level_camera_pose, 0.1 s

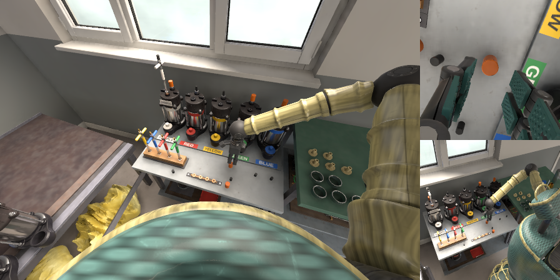R 132 729 474, 0 100 -1, 29 1 96, 44. Base. Camera 823, 0 77 64, 100 0 0
R533682368500600499529501596044 B500500500

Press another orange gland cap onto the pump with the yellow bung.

R533687368500600500529500596044
